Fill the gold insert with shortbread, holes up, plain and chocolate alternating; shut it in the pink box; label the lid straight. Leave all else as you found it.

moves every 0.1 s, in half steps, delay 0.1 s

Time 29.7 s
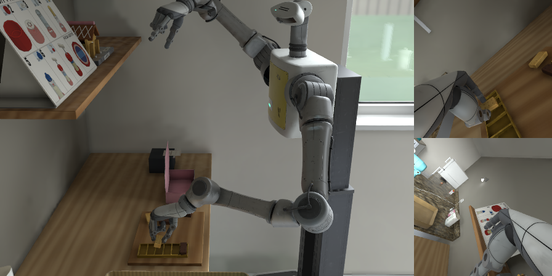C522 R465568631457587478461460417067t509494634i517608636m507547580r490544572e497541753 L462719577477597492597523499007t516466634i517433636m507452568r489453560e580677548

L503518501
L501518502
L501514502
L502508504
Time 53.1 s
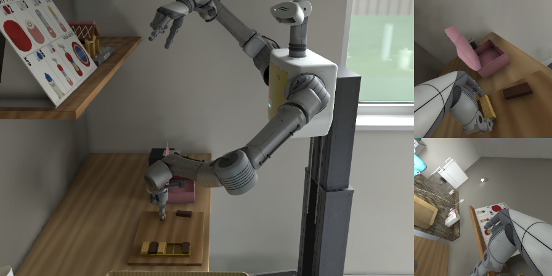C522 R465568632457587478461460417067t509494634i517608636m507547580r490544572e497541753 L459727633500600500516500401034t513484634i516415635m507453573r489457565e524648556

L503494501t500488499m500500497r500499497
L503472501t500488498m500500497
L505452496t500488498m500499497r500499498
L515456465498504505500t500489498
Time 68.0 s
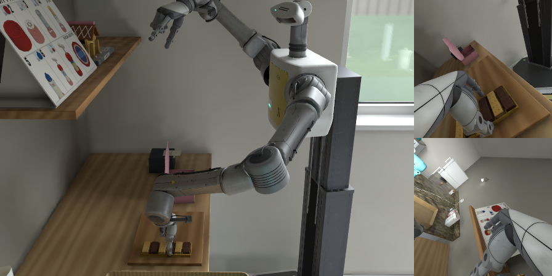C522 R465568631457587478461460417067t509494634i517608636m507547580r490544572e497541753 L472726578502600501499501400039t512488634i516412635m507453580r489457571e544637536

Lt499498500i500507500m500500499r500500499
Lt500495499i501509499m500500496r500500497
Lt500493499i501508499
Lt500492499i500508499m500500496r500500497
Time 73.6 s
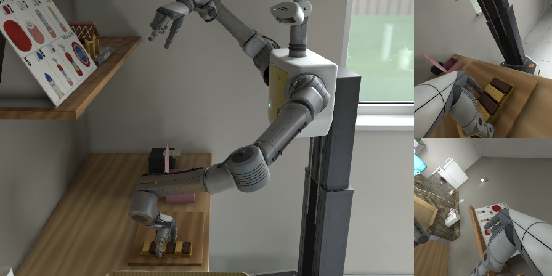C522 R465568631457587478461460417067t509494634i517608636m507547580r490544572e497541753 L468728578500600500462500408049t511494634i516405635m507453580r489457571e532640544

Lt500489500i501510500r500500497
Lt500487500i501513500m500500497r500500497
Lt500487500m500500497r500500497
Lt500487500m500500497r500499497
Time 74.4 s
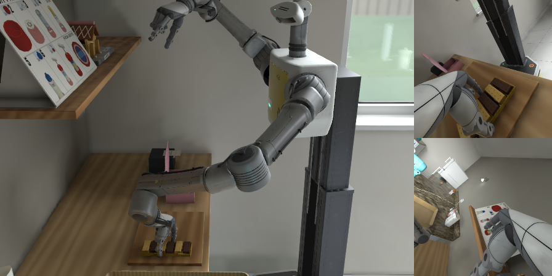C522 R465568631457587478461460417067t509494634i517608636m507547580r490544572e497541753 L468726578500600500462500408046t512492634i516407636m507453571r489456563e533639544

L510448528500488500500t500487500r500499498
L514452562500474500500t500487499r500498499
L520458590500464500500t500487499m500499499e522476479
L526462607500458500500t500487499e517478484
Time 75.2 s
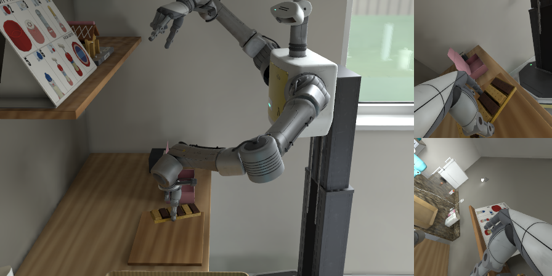C522 R465568632457587478461460417067t509494634i517608636m507547580r490544572e497541753 L475708608500600499504499400047t512492634i516407636m507451568r489453560e540628536

L526468618503452501500t500487499
L521480616501454502500t500487499
L512492611501456502500t499487499
L502504604503458501500t499487500
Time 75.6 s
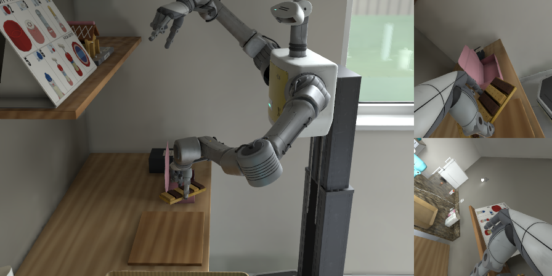C522 R465568631457587478461460417067t509494634i517608636m507547580r490544572e497541753 L480702632501600499539499408047t512492634i516407636m507451568r489453560e538635539

L499514601501460502500t499487500
L498518599501460502500t499487500
L498520599501458502500t499487499
L498522599499460503500t499487499
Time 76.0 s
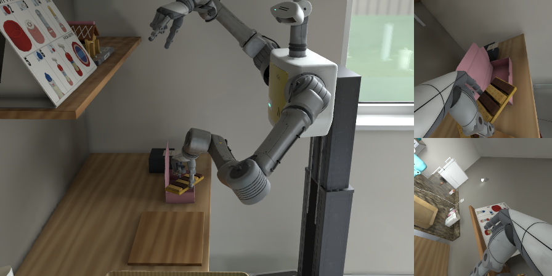C522 R465568631457587478461460417067t509494634i517608636m507547580r490544572e497541753 L480704654501600500565499424047t512492634i516407636m507451568r489453560e532656554

L498522599499460503500t499487499
L496520600499460503500t499487500
L497520597499460503500t499487500
L498518584498466501500t499487500
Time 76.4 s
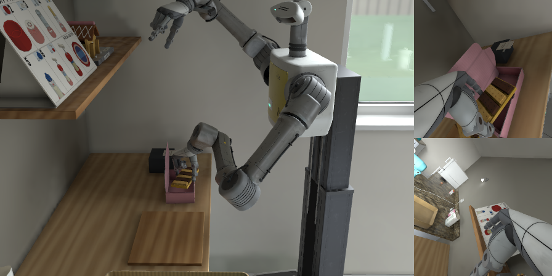C522 R465568632457587478461460417067t509494634i517608636m507547580r490544572e497541753 L479709675501600501584500446047t512492634i516407636m507451568r489453560e528674578

L501514565498474501500t499487499
L501506537499484503500t499487499
Lt499487499
Lt499488500
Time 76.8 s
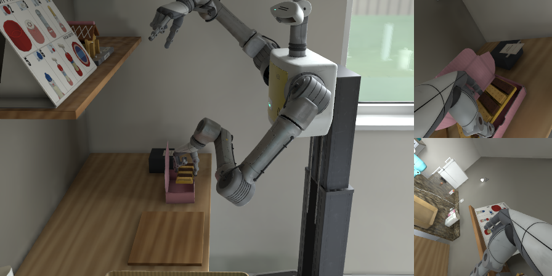C522 R465568632457587478461460417067t509494634i517608636m507547580r490544572e497541753 L479712689500600500593500464047t512492634i516407636m507451568r489453560e527682596

Lt499488500
Lt499487500
Lt499487499
Lt499487499
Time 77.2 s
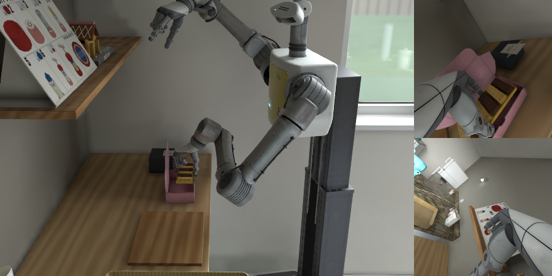C522 R465568632457587478461460417067t509494634i517608636m507547580r490544572e497541753 L479712688500600500594500465047t511493634i516407636m507451568r489453560e527682597

Lt499487499
Lt499487500
Lt499487500
Lt498487500
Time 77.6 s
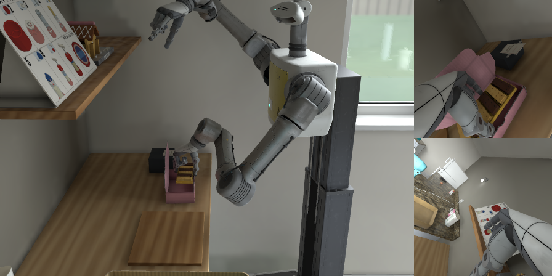C522 R465568632457587478461460417067t509494634i517608636m507547580r490544572e497541753 L479712689500600500594500465047t512493634i516407636m507451568r489453560e527682597

Lt498487499
L502500499t498487499
L504500498t498487499
Lt498487500i501512500
Lt498487500
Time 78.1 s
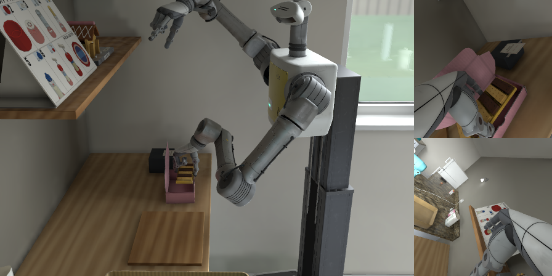C522 R465568632457587478461460417067t509494634i517608636m507547580r490544572e497541753 L479712688500600500594500465047t512493634i516407636m507451568r489453560e527682596

L502498499t498487500
Lt499487499
L494506501t499487499
L481520502t499487499e494494501
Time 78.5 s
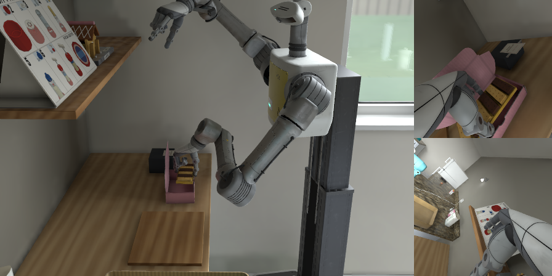C522 R465568632457587478461460417067t509494634i517608636m507547580r490544572e497541753 L479713688500600500594500465047t512492634i517407636m507451568r489453560e527682596

L478532501t499488499e496498500
L487538499500498500500t499488499e503504501
L494540501t499488499
L498538501t499487500
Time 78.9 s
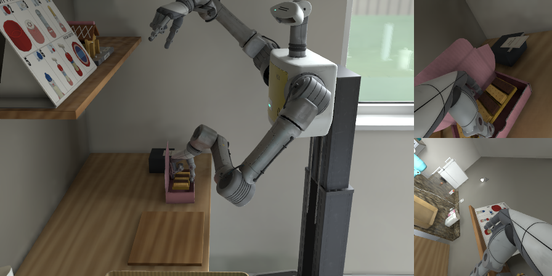C522 R465568632457587478461460417067t509494634i517608636m507547580r490544572e497541753 L475720689500600500594500465047t512492634i517407636m507451568r489453560e527682597

L500538500t499487500
L502538499t499487500
L502530499t499494500i500506500
Lt500500499i500501500
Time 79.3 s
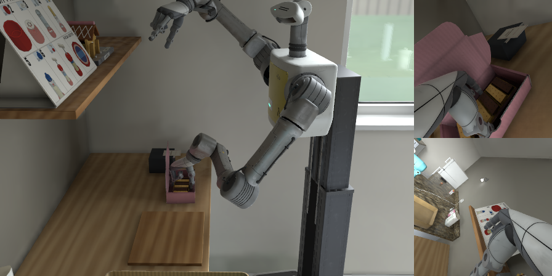C522 R465568632457587478461460417067t509494634i517608636m507547580r490544572e497541753 L474729689500600500594500465047t512492634i517407636m507451568r489453560e530685597

Li500499500
Lt500501500
L502498499i500499500
Lt500502500
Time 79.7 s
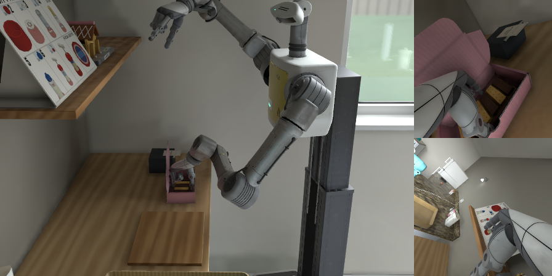C522 R465568632457587478461460417067t509494634i517608636m507547580r490544572e497541753 L474730689500600500594500465050t511494634i517405636m507451568r489453560e531686597

Li500498500
Lt500501500i500498500m500501505r500502505
Lm500501506
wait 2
Re481520496
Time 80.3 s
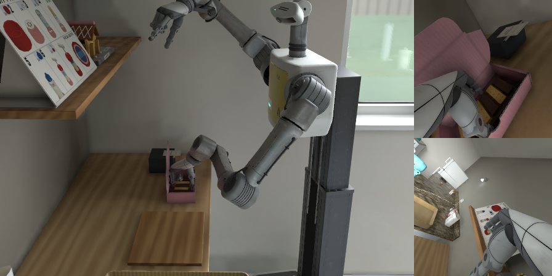C522 R465568632457587478461460417067t509494634i517608636m507547580r490544572e497541753 L474730689500600500594500465051t511495633i517404636m507452573r489455565e531686597

R504500498e454554490
Re436578480
Re433590473
R502498499e438592464 Lm500500501r500500501
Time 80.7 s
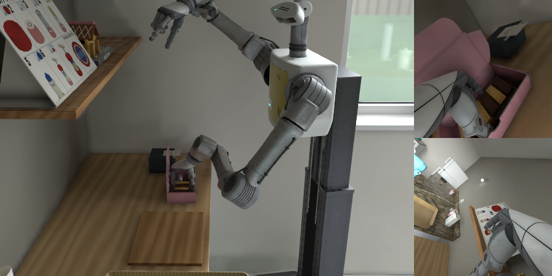C522 R465568632457587478461460417067t509494634i517608636m507547580r490544572e489551751 L474730689500600500594500465051t511495633i517404636m507452574r489455565e531686597

Re445594455 Lm500501502r500501502
Re450598446
Re457598438 Lm500500502
Re465600426 Li500499500m500500503r500500502
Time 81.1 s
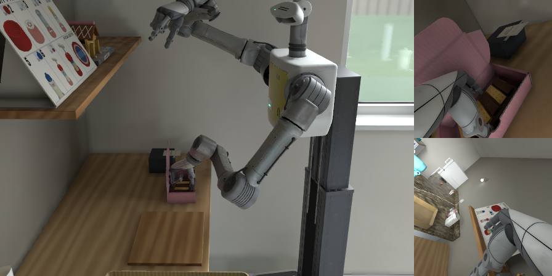C522 R465568632457587478461459417067t509494634i517608636m507547580r490544572e477571742 L474730689500600500594500465051t511495633i517404636m507453575r489456567e531686597

Re474598417 Lm500500503r500500503
Re485594408 Lm500500503r500500503
Re496588403
Re507582398
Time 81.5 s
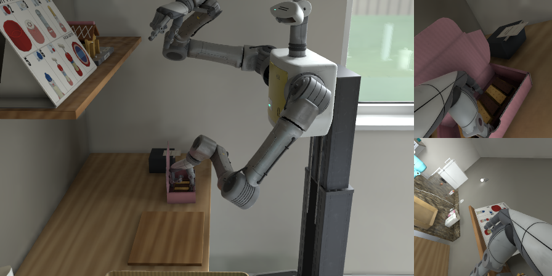C522 R465568632457587477461459418067t509494634i517608636m507547580r490544572e471592725 L474730689500600500594500465051t511495633i517403636m507453579r489456570e531685597

R507498497e517574396
Re529564393
Re529544413
R505498498
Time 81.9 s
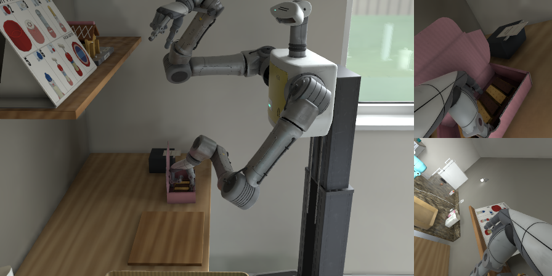C522 R465568632457588477461459418067t509494634i517608636m507547580r490544572e474608703 L474730688500600500594500465051t511495633i517403636m507453580r489456571e531686597

hold
hold
L501478502
L501458502
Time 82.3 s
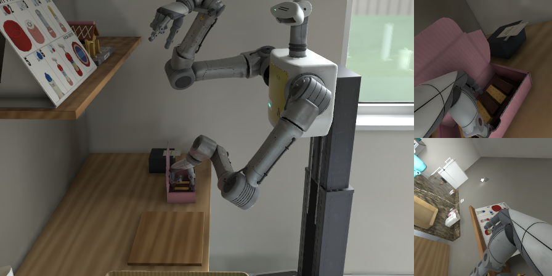C522 R465568632457587478461460417067t509494634i517608636m507547580r490544572e476610698 L474730688500600500594500465051t511495633i517403636m507453580r489456571e531686597

L503448501r500501501
L506444499e479480496
L515438500e478480495
L524438500m500500501
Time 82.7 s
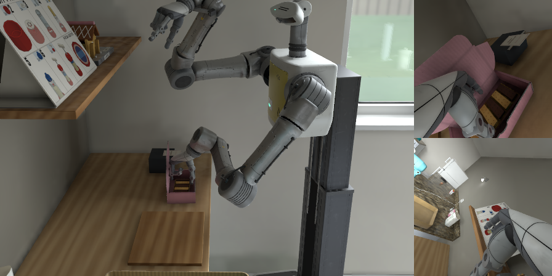C522 R465568632457587478461460417067t509494634i517608636m507547580r490544572e476610698 L475720688500600500594500466051t511495633i517403636m507453580r489457571e528683597

L529446500
L524458500
L515476500
hold
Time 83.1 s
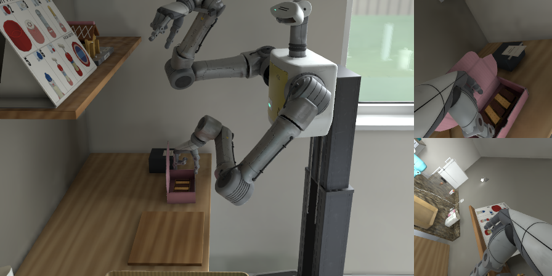C522 R465568632457587478461460417067t509494634i517608636m507547580r490544572e476610698 L480708688500600500594500465051t511495633i517403636m507453580r489457572e526681597

hold
hold
hold
hold
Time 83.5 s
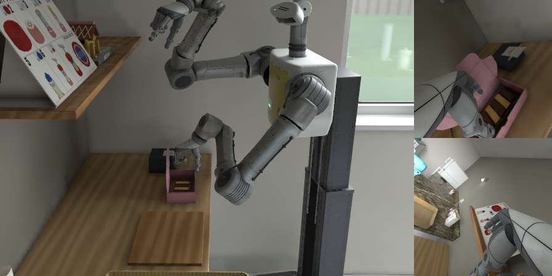C522 R465568632457587478461460417067t509494634i517608636m507547580r490544572e476610698 L480708688500600500594500466051t511495634i517403636m507453580r489457572e525681597

L503498503
hold
L501498502
hold
hold
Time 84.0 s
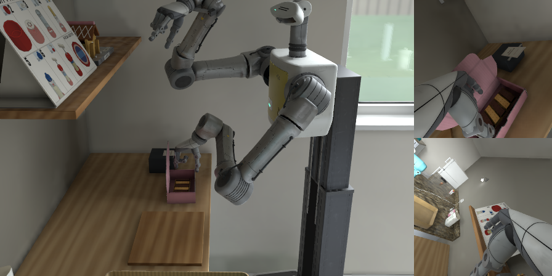C522 R465568632457587478461460417067t509494634i517608636m507547580r490544572e476610698 L480707688500600500594500466051t511495634i517403636m507453580r489457572e525681597

hold
B495505496
B487513488
B478523480
B470531473
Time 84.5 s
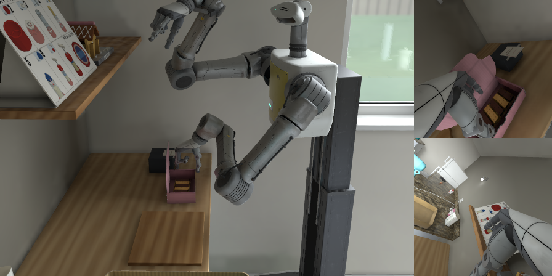C522 R465568633457588479459460418067t509494634i517608636m507547580r490544572e479610698 L482708689500600500593499464051t511495634i517403636m507453580r489457572e527681596

B464538468
B460542464
B458545461
B458545461
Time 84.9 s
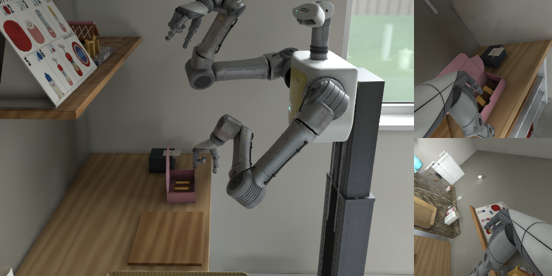C522 R481567631454587483452460422067t509494634i517608636m507547580r490544572e499610695 L502707686500600500589500455051t511495633i517403636m507453580r489457572e537681590

B460543463
B463539467
B469533472
L501500502 B476525478
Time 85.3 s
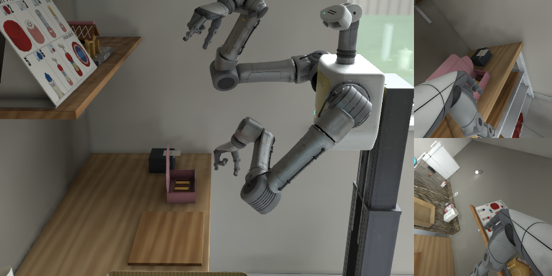C522 R496568628453587488444460428067t509494634i517608636m507547580r490544572e521610691 L523707680500600500584500446051t511495633i517403636m507453580r489457572e547681582

B485515486
B494506494
hold
hold
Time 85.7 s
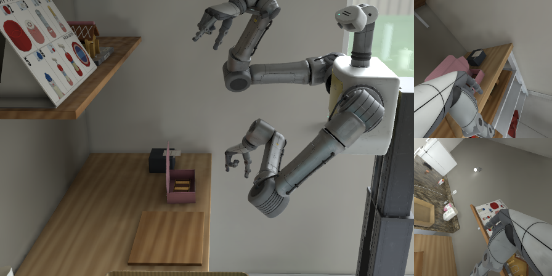C522 R502568626452587491440460431067t509494634i517608636m507547580r490544572e530610689 L532707677500600500581500442051t511495634i517403636m507453580r489457572e551681578

hold
hold
hold
hold
